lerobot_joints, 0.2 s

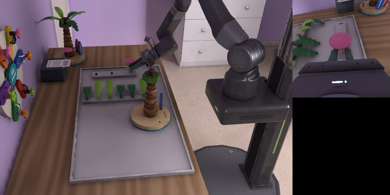R joints 53 57 94 104 47 37, 514 -307 52, 86 4 -50, 2 -100 -6, 22. Torso joints 436. Base. Camera 625 1091 838, -11 -81 -57, -99 12 2
{"j1.pos": 52.7, "j2.pos": 56.7, "j3.pos": 94.0, "j4.pos": 104.3, "j5.pos": 47.3, "j6.pos": 37.1, "grip.pos": 20, "t1.pos": 436.4, "forward.pos": 0.0, "left.pos": 0.0, "turn_left.pos": 0.0}

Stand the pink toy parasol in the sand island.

{"j1.pos": 52.7, "j2.pos": 56.6, "j3.pos": 94.0, "j4.pos": 104.1, "j5.pos": 47.3, "j6.pos": 37.2, "grip.pos": 0, "t1.pos": 436.4, "forward.pos": -0.1, "left.pos": 0.1, "turn_left.pos": 0.0}
